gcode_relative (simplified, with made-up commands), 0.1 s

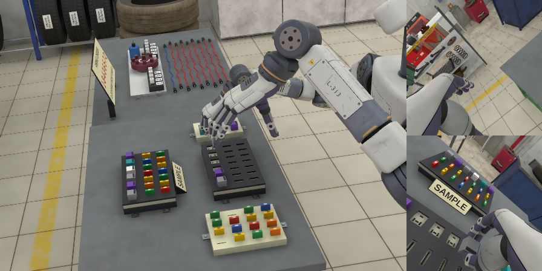R 556 -433 962, 0 0 -100, 99 11 0, 23, tips 15 27 124, 23 65 126, 6 65 125, -10 43 56, -22 42 51. L 500 303 1366, 0 0 -100, -100 0 0, 96, tips 15 12 123, 21 -106 124, 4 -106 125, -13 -107 122, -28 -104 102. Base. Camera 563 1287 1922, 2 -87 -49, -100 2 -8

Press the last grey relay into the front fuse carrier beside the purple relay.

T1 G91 G1 X0.9 Y27.3 Z-0.3 A0.0 B0.0 C0.0 S7.7
